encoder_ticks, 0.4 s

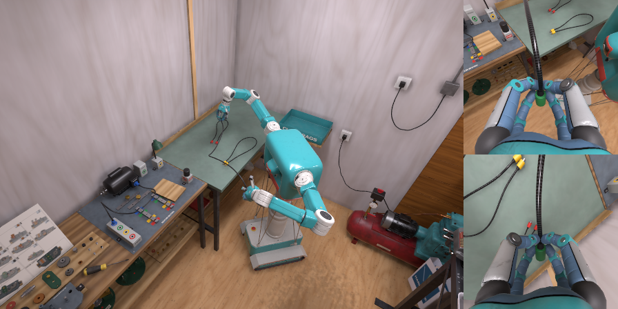R joints 99 98 -61 106 110 -102 80, 399 -420 1159, 25 0 -97, 68 -71 18, 14, tips 0 -11 121, 9 0 122, 0 17 124, -18 0 123. L joints 70 98 -45 110 -31 66 -95, 400 266 1139, 13 -79 -60, -63 -53 57, 14, tips 0 9 121, 9 0 120, 0 -18 124, -17 0 124. Torso joints 385. Base. Camera 745 1172 2226, -20 -73 -65, -97 24 4
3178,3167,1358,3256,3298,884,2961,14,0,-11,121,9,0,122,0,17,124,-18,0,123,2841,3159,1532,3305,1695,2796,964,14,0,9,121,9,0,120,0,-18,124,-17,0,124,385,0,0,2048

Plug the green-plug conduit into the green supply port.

3178,3167,1358,3256,3299,883,2962,0,0,10,107,-18,0,99,0,-20,97,18,0,97,2839,3161,1532,3306,1696,2795,962,0,0,-10,107,-18,0,99,0,19,97,20,0,96,385,1,-1,2057
